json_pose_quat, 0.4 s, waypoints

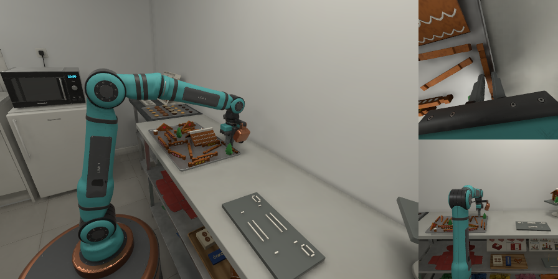R 665 -281 23, 0 0 -100, 94 -35 0, 16. Camera -132 -738 473, 73 54 -42, 62 -79 5
{"arm": {"position": [0.665, -0.281, 0.023], "rotation": [0.002, -0.820, -0.572, 0.000], "gripper": 0.016}}

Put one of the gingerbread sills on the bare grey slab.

{"arm": {"position": [0.664, -0.280, 0.023], "rotation": [0.001, -0.820, -0.572, 0.003], "gripper": 0.000}}
